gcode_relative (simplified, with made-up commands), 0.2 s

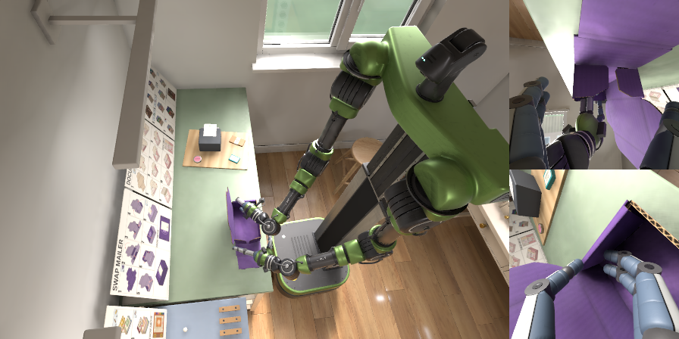R 462 -148 56, 30 -64 -71, -54 50 -68, 29, tips 0 -24 146, 12 22 147, -12 21 146. L 424 49 58, 14 -81 -58, 99 9 10, 126, tips 0 104 126, 12 -72 147, -12 -74 147. Base. Camera 591 453 1387, -15 -51 -85, -98 18 6

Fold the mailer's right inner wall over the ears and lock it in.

T1 G91 G1 X0.0 Y0.0 Z0.0 A0.0 B0.0 C0.0 S13.6
T1 M100 (index) 0.0 -1.3 -0.6
T2 G91 G1 X6.6 Y-13.1 Z-8.1 A0.0 B0.7 C-0.9 S125.8
